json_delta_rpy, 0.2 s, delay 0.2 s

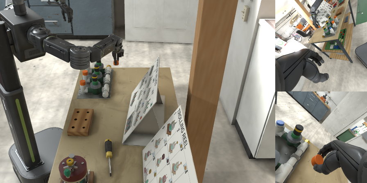R 457 -322 127, 1 -1 -100, 68 74 0, 25, tips 13 18 104, 20 56 106, 5 55 106, -9 35 47, -18 35 43. L 443 280 203, 1 0 -100, -26 97 0, 31, tips 13 -17 105, 20 -61 105, 6 -61 105, -9 -34 55, -18 -32 50. Base. Camera -414 -1661 995, 50 65 -56, 79 -61 1

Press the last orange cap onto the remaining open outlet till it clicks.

{"right": {"position": {"x": -29.1, "y": 32.4, "z": 7.1}, "rotation": {"roll": 0.2, "pitch": -0.1, "yaw": 8.2}, "grip": 0.13}}
